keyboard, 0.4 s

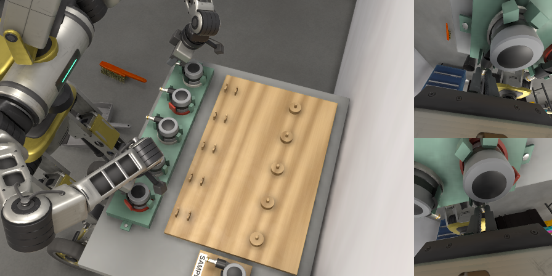R -233 1114 571, -47 87 16, -32 0 -95, 10. L -103 1114 963, -47 87 16, -32 0 -95, 10. Base. Camera 1174, 0 85 53, 100 0 0

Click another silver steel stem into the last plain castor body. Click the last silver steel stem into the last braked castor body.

R> d4 s1 x10 L> d3 s1 x10
